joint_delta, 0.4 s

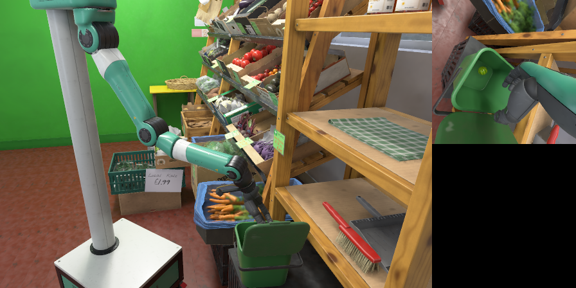R joints -7 27 56 19 -57 -124, 778 108 746, 67 -24 -70, -21 85 -48, 74, tips 21 11 154, 30 105 155, 6 105 154. Camera 1104 -751 1450, -50 78 -38, 84 54 0

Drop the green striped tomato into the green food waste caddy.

R508433725479347546501t500499500i500500500m500500500
